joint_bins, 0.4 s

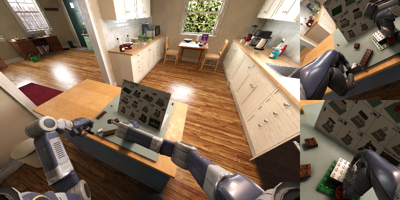R joints -21 47 -56 59 0 -80 96, 523 139 908, 7 18 -98, 92 -39 0, 35, tips 15 13 113, 15 81 113, 6 45 63, -10 43 56, -22 42 51. L joints 43 24 -7 103 33 -101 -39, 448 363 1014, 0 0 -100, -96 30 0, 4, tips 17 -32 107, 18 -59 108, 6 -44 67, -10 -42 59, -22 -41 54. Torso joints 685. Base. Camera 117 0 1554, 75 -1 -66, -1 -100 0

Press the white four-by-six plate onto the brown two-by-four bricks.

125 127 128 118 127 137 130 55 128 128 128 128 128 128 128 128 128 128 128 128 128 128 128 128 129 128 126 128 129 128 0 128 128 128 128 128 128 128 128 128 128 128 128 128 128 128 128 128 128 128
